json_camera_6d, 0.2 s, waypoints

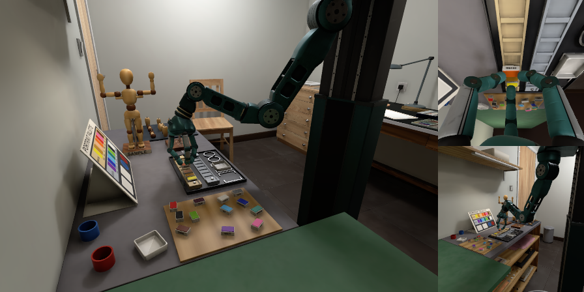R -118 51 833, 13 99 5, 98 -12 -17, 23, tips 0 -20 153, 20 11 153, -15 8 151. Base. Camera 1215, -1 -93 -37
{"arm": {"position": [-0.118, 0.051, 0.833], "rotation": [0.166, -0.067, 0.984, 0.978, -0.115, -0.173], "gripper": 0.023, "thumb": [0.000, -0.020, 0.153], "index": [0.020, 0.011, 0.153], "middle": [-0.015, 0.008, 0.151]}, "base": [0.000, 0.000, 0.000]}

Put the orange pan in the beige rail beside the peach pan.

{"arm": {"position": [-0.120, 0.058, 0.846], "rotation": [0.154, -0.076, 0.985, 0.980, -0.116, -0.162], "gripper": 0.008, "thumb": [0.000, -0.015, 0.151], "index": [0.014, 0.007, 0.150], "middle": [-0.015, 0.009, 0.151]}, "base": [0.000, 0.000, 0.000]}
